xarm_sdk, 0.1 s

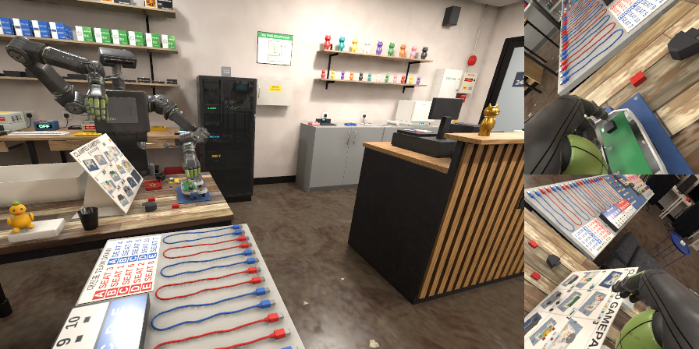R 424 -44 1106, 0 0 -100, 100 0 0, 96, tips 15 -12 123, 21 106 124, 4 106 125, -13 107 122, -28 104 102. L 582 291 808, 0 2 -100, -100 6 0, 72, tips 15 13 122, 15 -106 123, 6 -44 74, -10 -40 66, -22 -38 59. Base. Camera 1747 137 1244, -86 40 -32, 41 91 4
right.set_servo_cartesian([424.1, -44.2, 1106.4, -179.9, 0.1, 90.0])
right.set_gripper_position(850)
right.move_thumb(15.0, -12.0, 123.1)
right.move_index(21.1, 105.6, 124.2)
right.move_middle(3.9, 106.3, 125.3)
right.move_ring(-12.5, 106.7, 121.6)
right.move_little(-28.1, 104.4, 102.2)
left.set_servo_cartesian([581.9, 290.8, 807.6, -179.9, 1.2, -93.2])
left.set_gripper_position(641)
left.move_thumb(14.6, 12.7, 122.5)
left.move_index(14.9, -105.7, 123.3)
left.move_middle(6.1, -43.6, 73.9)
left.move_ring(-9.9, -40.5, 65.8)
left.move_little(-21.6, -38.5, 59.5)
base.move(0.0, 0.0, 0.0)

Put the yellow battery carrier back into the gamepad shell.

right.set_servo_cartesian([424.0, -44.3, 1106.5, -179.9, 0.1, 90.0])
left.set_servo_cartesian([578.2, 290.1, 825.2, -179.8, 1.2, -93.2])
left.set_gripper_position(507)
left.move_thumb(14.6, -0.3, 124.5)
left.move_index(14.9, -91.2, 125.3)
left.move_middle(6.1, -43.6, 74.0)
left.move_little(-21.4, -38.5, 59.6)
